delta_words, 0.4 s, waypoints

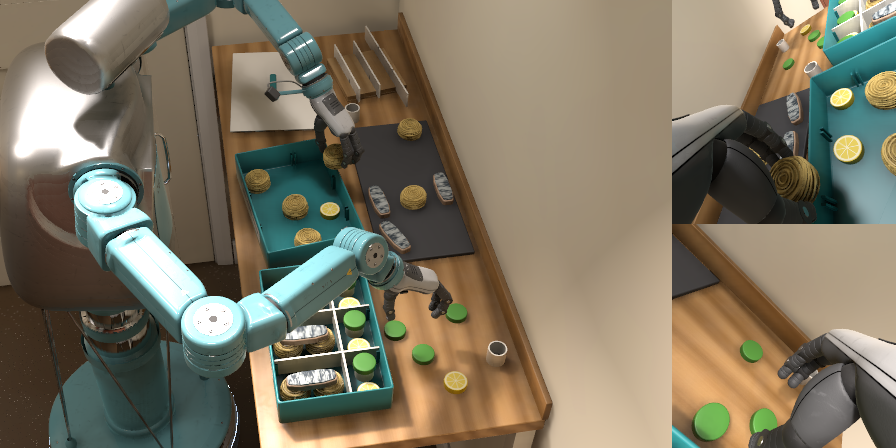R 139 1293 1055, -1 100 0, 98 1 20, 63, tips 15 8 124, 21 86 125, 4 86 125. L 3 1281 1458, 1 100 0, -75 1 66, 47, tips 15 -14 124, 22 -76 125, 4 -77 125. Base. Camera 1386, 0 71 70, 100 0 0

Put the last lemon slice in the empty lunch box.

R right 72 down 38 near 88 cw 7 open 1t500500500i500501500m500500500 L left 101 down 12 near 62 cw 24 tipleft 1 close 15t500490499i500506499m500504499 B500500500
